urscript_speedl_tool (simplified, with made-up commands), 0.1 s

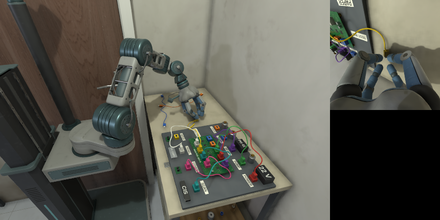R 147 523 724, 42 83 -36, 48 13 87, 23, tips 0 -21 157, 21 0 157, 0 21 157, -21 0 157. Base. Camera 562, -3 56 83, 100 5 0

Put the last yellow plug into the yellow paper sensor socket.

speedl(in_tool([0.023, 0.004, 0.042, -0.02, -0.01, 0.04]), a=5)
rq_move(219)
set_thumb([0.000, 0.000, 0.000])
set_index([0.000, 0.000, 0.000])
set_middle([0.000, 0.000, 0.000])
set_ring([0.000, 0.000, 0.000])
set_base([0.000, 0.000, 0.00])
